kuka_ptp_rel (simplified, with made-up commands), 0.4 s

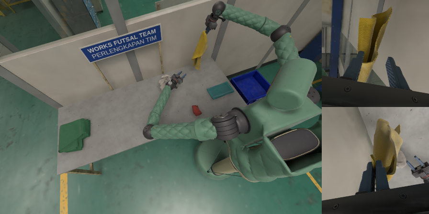R joints 93 31 -74 89 85 -93 -27, 889 -70 1358, 22 14 -97, -97 10 -21, 4. L joints 35 54 -53 105 143 -19 -86, 789 172 1045, 48 -87 -9, 87 49 0, 44. Torso joints 835. Base. Camera -75 601 2160, 46 -7 -88, -33 -94 -9

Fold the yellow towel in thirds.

R: PTP_REL {A1 0.00, A2 -0.13, A3 -0.02, A4 0.43, A5 -0.08, A6 -0.85, A7 11.29}
R: GRIP(0.0)
L: PTP_REL {A1 -0.54, A2 0.64, A3 -1.53, A4 3.87, A5 -5.12, A6 7.76, A7 5.27}
SET_torso({t1 0.9})
